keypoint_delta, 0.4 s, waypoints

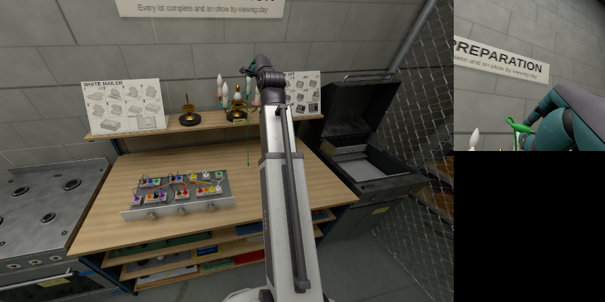R 96 152 758, -35 49 80, 37 -71 60, 0, tips 14 37 122, 17 59 122, 7 33 70, -8 29 65, -17 31 56. Base. Camera 825, 0 61 79, 100 0 0

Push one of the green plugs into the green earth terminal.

R546523528512512498514513499t502510496i501491497m500500500r500500499l500500500 B500500500
